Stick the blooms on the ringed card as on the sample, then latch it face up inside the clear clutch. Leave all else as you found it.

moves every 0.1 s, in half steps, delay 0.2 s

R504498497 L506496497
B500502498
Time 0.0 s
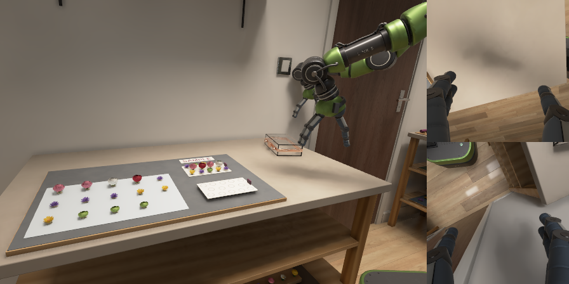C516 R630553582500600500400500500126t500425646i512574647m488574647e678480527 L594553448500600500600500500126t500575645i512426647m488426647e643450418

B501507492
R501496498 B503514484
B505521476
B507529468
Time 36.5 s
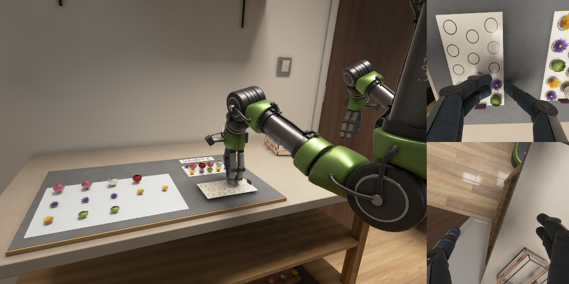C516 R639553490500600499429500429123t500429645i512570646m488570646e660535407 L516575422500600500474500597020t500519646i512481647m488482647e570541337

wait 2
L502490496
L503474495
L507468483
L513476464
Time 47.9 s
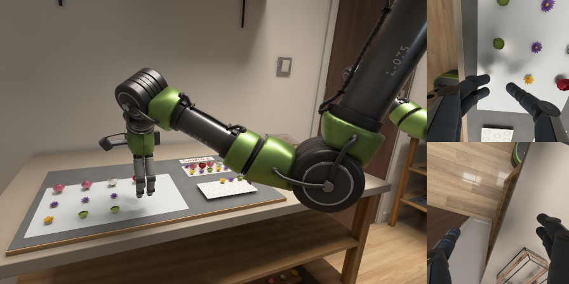C516 R639553490500600499429500429123t500429645i512570646m488570646e660535407 L459568384501600500461500592025t500522646i512479647m488480647e544537344

hold
hold
hold
hold
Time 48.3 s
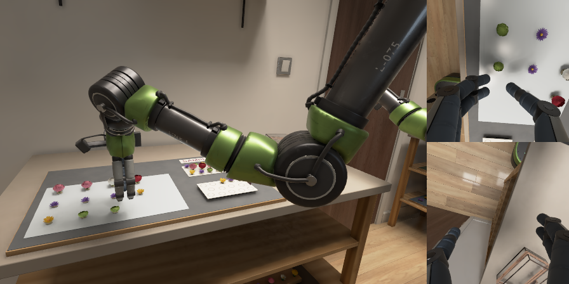C516 R639553490500600499429500429123t500429645i512570646m488570646e660535407 L451567380501600500461500592025t500522646i512479647m488480647e539535344

hold
hold
hold
L505498498
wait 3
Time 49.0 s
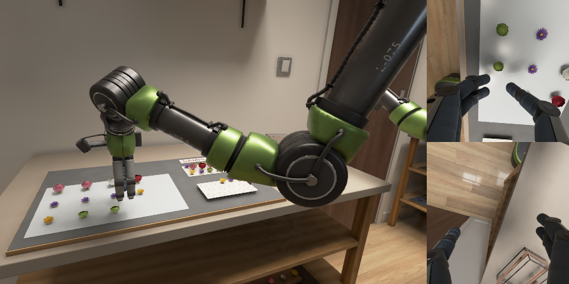C516 R639553490500600499429500429123t500429645i512570646m488570646e660535407 L452567380501600500461500592025t500522646i512479647m488480647e539536344

L481514492
L465530486499502502500
L465546486
L478550490
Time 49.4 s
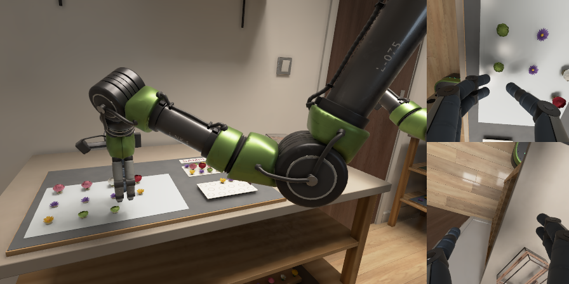C516 R639553490500600499429500429123t500429645i512570646m488570646e660535407 L450569380501600500461500592025t500522646i512479647m488480647e539535344

L494536494
L499518497
hold
hold
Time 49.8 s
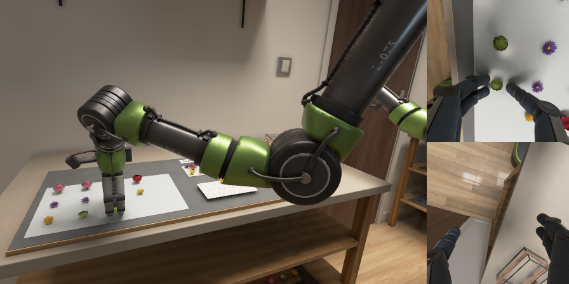C516 R639553490500600499429500429123t500429645i512570646m488570646e660535407 L446576378500600500462500592025t500522646i512479647m488480647e536535344

L503498499
hold
Lt500494500i500506500m500505500
hold
Lt500494500m500505500
Lt500493500i500506500m500505500
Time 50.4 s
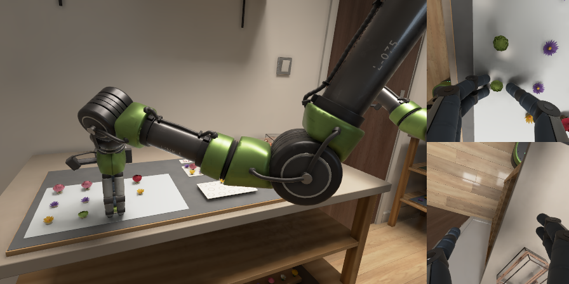C516 R639553490500600499429500429123t500429645i512570646m488570646e660535407 L446577378500600500462500592024t500521646i512480647m488480647e537535344

Lt500498500i500503500m500505500
Lt500499499i500501499m500505500
Lt500495498i500504498m500502499
Lt500494498
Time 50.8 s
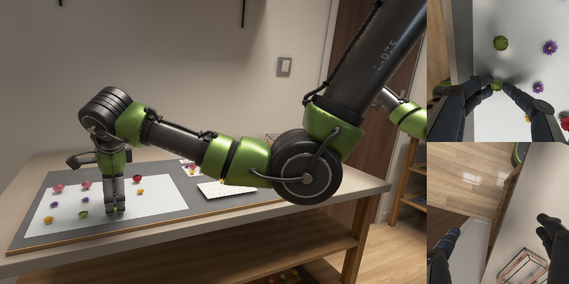C516 R639553490500600499429500429123t500429645i512570646m488570646e660535407 L446576378500600500462500592013t500516647i512485648m488486647e537535344

L503496499i500504499
L503492499
L508474502m500502499
L518448509
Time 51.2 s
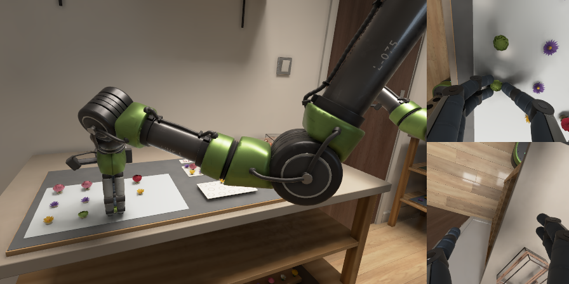C516 R639553490500600499429500429123t500429645i512570646m488570646e660535407 L446577378500600500462500592011t500514646i512485647m488486647e537535344

L539438525
L569450544
L594470562
L611486573
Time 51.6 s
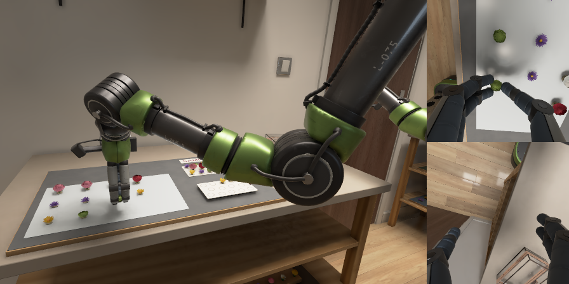C516 R639553490500600499429500429123t500429645i512570646m488570646e660535407 L450569381500600500462500592010t500514646i512485647m488487646e537535345

L614494575
L616500576501498498500
L616502576
L616500576
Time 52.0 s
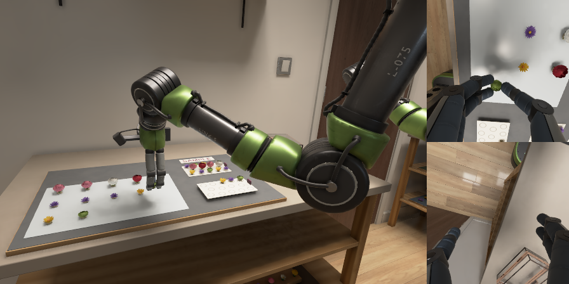C516 R639553490500600499429500429123t500429645i512570646m488570646e660535407 L468567393499600499462500592010t500513646i512485647m488487646e549538345

L616502576
L616506576
L606512568
L589514559
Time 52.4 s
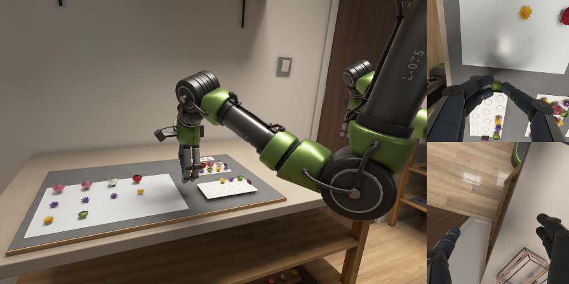C516 R639553490500600499429500429123t500429645i512570646m488570646e659535407 L487567406500600499461500592010t500513646i512485647m488487646e560540344

L562512540
L534506521
hold
hold
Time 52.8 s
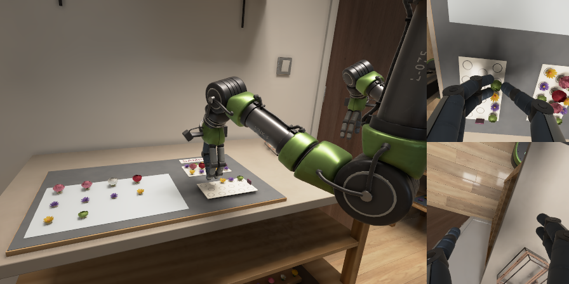C516 R639553490500600499429500429123t500429645i512570646m488570646e660535407 L501570415500600499461501592010t500513646i512485647m488487646e566541341

hold
L500498500502500501500
hold
L501508498
L501526498
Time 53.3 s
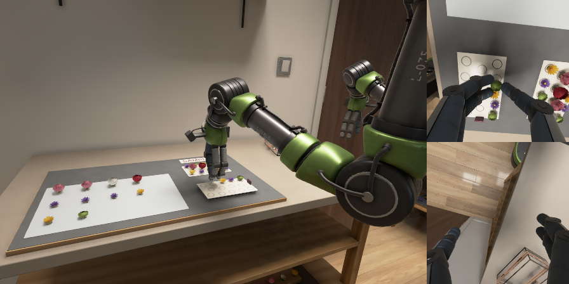C516 R639553490500600499429500429123t500429645i512570646m488570646e660535407 L502570416500600500461500592010t500513646i512485647m488487646e567541341

L501534498
hold
L501510498
L501502498
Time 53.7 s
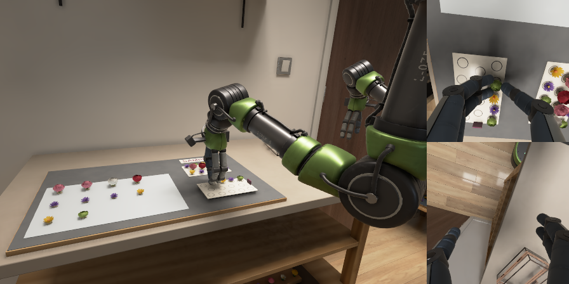C516 R639553490500600499429500429123t500429645i512570646m488570646e660535407 L502574416500600500461500592010t500513646i512485647m488487646e568541340

hold
Lt500497499i500505498
hold
hold
